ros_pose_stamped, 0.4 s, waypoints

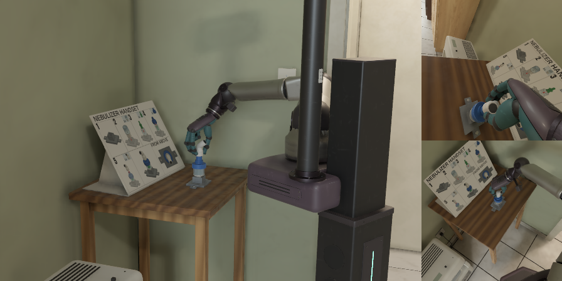R 620 -52 124, 0 2 -100, 31 95 2, 20, tips 15 28 124, 24 61 126, 6 63 125, -10 43 55, -22 42 50. Camera -920 1175 589, 75 -63 -21, -64 -77 1
pose: {position: {x: 0.6201, y: -0.0519, z: 0.1243}, orientation: {x: -0.155, y: -0.988, z: -0.009, w: 0.001}}
gripper: {position: 0.0195}
thumb: {thumb_x: 0.0147, thumb_y: 0.0277, thumb_z: 0.1243}
index: {index_x: 0.0243, index_y: 0.0611, index_z: 0.1256}
middle: {middle_x: 0.0059, middle_y: 0.0633, middle_z: 0.1252}
ring: {ring_x: -0.0103, ring_y: 0.0428, ring_z: 0.0554}
little: {little_x: -0.0222, little_y: 0.0416, little_z: 0.0505}

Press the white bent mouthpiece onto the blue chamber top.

pose: {position: {x: 0.6197, y: -0.0519, z: 0.1155}, orientation: {x: -0.155, y: -0.988, z: -0.009, w: 0.001}}
gripper: {position: 0.0044}
thumb: {thumb_x: 0.0177, thumb_y: 0.0599, thumb_z: 0.1120}
index: {index_x: 0.0213, index_y: 0.0433, index_z: 0.1186}
middle: {middle_x: 0.0055, middle_y: 0.0481, middle_z: 0.1187}
ring: {ring_x: -0.0106, ring_y: 0.0423, ring_z: 0.0558}
little: {little_x: -0.0219, little_y: 0.0416, little_z: 0.0504}
